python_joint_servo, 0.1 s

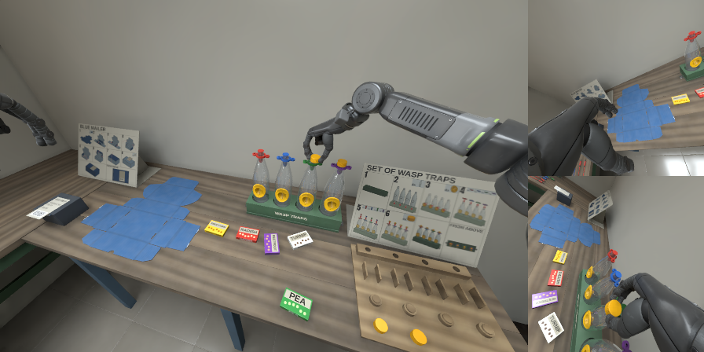R joints 107 37 -97 71 109 -61 -13, 599 -168 342, 0 1 -100, 71 71 1, 24, tips 16 28 124, 24 66 125, 7 67 125, -10 43 56, -22 42 51. L joints 110 78 -59 103 86 -105 28, 373 432 486, 0 1 -100, -100 -10 0, 86, tips 15 4 124, 24 -97 125, 6 -97 126, -10 -40 66, -21 -39 60. Torso joints 359. Base. Head 0 36. Camera 81 -2 646, 81 0 -59, 0 -100 0
right.servo_j([1.862, 0.639, -1.690, 1.231, 1.908, -1.059, -0.219])
right.gripper.move(0.024)
right.move_thumb(0.016, 0.028, 0.124)
right.move_index(0.024, 0.066, 0.125)
right.move_middle(0.007, 0.067, 0.125)
right.move_ring(-0.010, 0.043, 0.056)
right.move_little(-0.022, 0.042, 0.051)
left.servo_j([1.912, 1.357, -1.037, 1.797, 1.498, -1.841, 0.481])
left.gripper.move(0.086)
left.move_thumb(0.015, 0.004, 0.124)
left.move_index(0.024, -0.097, 0.125)
left.move_middle(0.006, -0.097, 0.126)
left.move_ring(-0.010, -0.040, 0.066)
left.move_little(-0.021, -0.039, 0.060)
torso.move(0.359)
base.move(0.000, 0.000, 0.000)
head.move(0.001, 0.627)

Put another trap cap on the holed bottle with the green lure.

right.servo_j([1.862, 0.629, -1.691, 1.225, 1.907, -1.059, -0.216])
right.gripper.move(0.009)
right.move_thumb(0.016, 0.037, 0.122)
right.move_index(0.024, 0.063, 0.124)
right.move_middle(0.006, 0.063, 0.123)
left.servo_j([1.907, 1.362, -1.039, 1.789, 1.497, -1.834, 0.471])
left.move_index(0.024, -0.098, 0.125)
left.move_little(-0.021, -0.039, 0.059)
head.move(0.004, 0.629)
